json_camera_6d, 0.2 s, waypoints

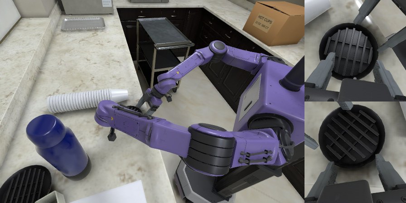R -54 52 777, -58 70 41, -41 -69 59, 77. L -114 76 709, 18 17 97, 91 35 -23, 77. Camera 636, 7 -67 -74
{"right": {"position": [-0.054, 0.052, 0.777], "rotation": [-0.700, -0.176, -0.692, -0.411, -0.693, 0.592], "gripper": 0.077}, "left": {"position": [-0.114, 0.076, 0.709], "rotation": [0.376, -0.922, 0.096, 0.909, 0.347, -0.231], "gripper": 0.077}}

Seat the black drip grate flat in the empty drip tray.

{"right": {"position": [-0.056, 0.056, 0.780], "rotation": [-0.705, -0.167, -0.689, -0.411, -0.696, 0.589], "gripper": 0.077}, "left": {"position": [-0.077, 0.087, 0.701], "rotation": [0.242, -0.962, 0.125, 0.964, 0.224, -0.147], "gripper": 0.077}}
